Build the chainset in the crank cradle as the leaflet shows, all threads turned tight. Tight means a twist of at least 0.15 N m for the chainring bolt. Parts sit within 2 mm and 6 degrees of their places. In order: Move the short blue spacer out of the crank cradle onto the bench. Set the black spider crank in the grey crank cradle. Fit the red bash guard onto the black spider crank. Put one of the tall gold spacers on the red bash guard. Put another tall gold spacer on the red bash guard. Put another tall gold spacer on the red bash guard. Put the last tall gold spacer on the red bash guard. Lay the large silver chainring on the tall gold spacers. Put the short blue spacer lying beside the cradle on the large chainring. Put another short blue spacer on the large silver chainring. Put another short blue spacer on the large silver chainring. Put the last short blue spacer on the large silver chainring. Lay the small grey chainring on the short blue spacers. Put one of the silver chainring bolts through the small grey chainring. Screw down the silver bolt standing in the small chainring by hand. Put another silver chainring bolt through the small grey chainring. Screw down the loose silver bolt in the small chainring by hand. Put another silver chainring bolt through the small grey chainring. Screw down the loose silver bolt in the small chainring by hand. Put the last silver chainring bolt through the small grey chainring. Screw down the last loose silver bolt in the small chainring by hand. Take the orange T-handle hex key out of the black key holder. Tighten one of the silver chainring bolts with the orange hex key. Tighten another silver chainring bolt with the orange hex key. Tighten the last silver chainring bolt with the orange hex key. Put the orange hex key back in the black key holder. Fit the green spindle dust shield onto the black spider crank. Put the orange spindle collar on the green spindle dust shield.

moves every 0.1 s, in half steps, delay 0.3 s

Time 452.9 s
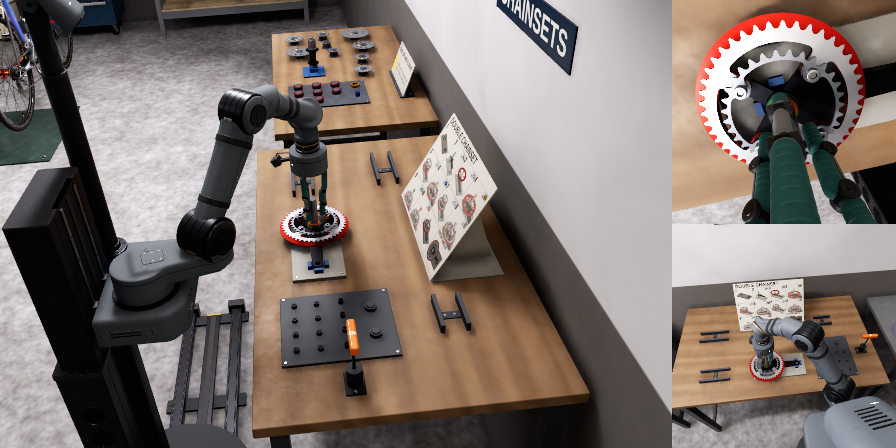C535 R471742625500600500556500417036e438647580

R480426483
R467434473
R459444467
R464460470
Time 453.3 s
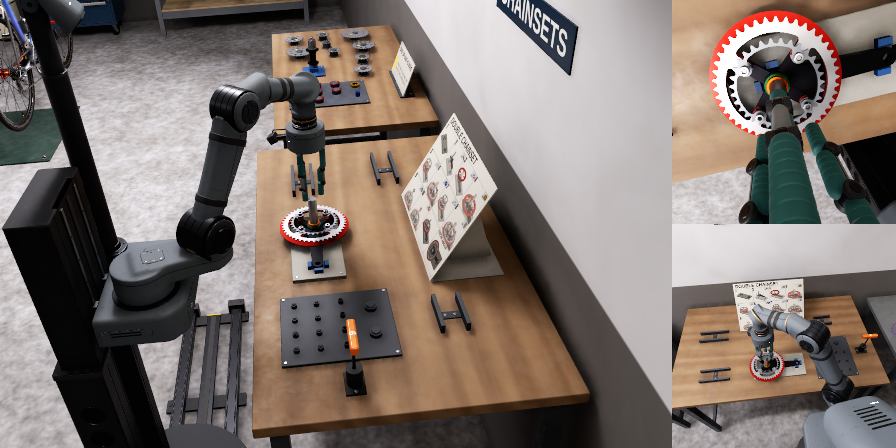C535 R469725623500600500556500417051e434643576

R477476480
R489490491
hold
hold
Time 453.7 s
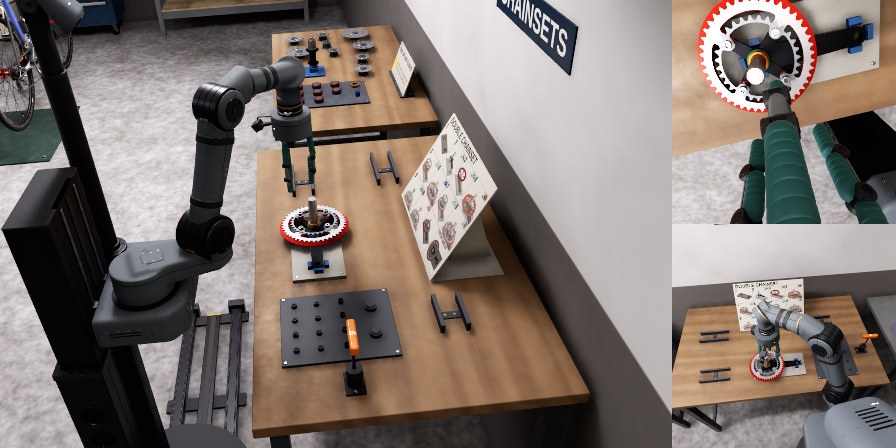C535 R462715617500600500556500417060e428639568

hold
hold
hold
hold
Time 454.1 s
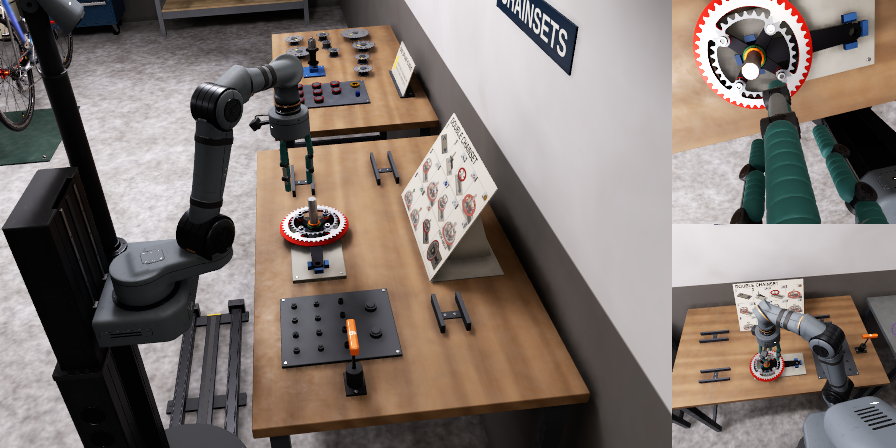C535 R461715617500600500556500417060e427639568

hold
hold
hold
hold
